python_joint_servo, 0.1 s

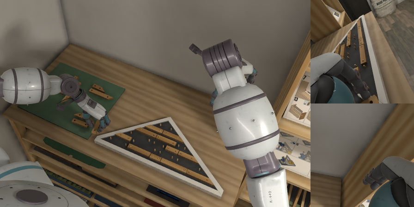R joints 108 16 -60 88 60 -107 60, 716 60 568, 0 0 -100, 100 0 0, 119, tips 21 -14 152, 30 130 154, 6 130 155. L joints 86 97 -97 111 114 -45 -53, 451 516 87, -3 1 -100, -62 78 3, 19, tips 21 -37 153, 34 -75 155, 9 -77 155. Torso joints 555. Base. Camera 54 -342 1391, 41 48 -78, 78 -62 3
right.servo_j([1.888, 0.280, -1.051, 1.533, 1.050, -1.875, 1.043])
right.gripper.move(0.119)
right.move_thumb(0.021, -0.014, 0.152)
right.move_index(0.030, 0.130, 0.154)
right.move_middle(0.006, 0.130, 0.155)
left.servo_j([1.508, 1.687, -1.701, 1.932, 1.997, -0.779, -0.934])
left.gripper.move(0.019)
left.move_thumb(0.021, -0.037, 0.153)
left.move_index(0.034, -0.075, 0.155)
left.move_middle(0.009, -0.077, 0.155)
torso.move(0.555)
base.move(0.000, 0.000, 0.000)

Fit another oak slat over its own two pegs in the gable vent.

right.servo_j([1.888, 0.280, -1.050, 1.534, 1.050, -1.876, 1.044])
left.servo_j([1.463, 1.700, -1.678, 2.024, 1.755, -0.624, -0.526])
left.gripper.move(0.004)
left.move_thumb(0.022, -0.040, 0.152)
left.move_index(0.033, -0.074, 0.154)
left.move_middle(0.009, -0.075, 0.154)
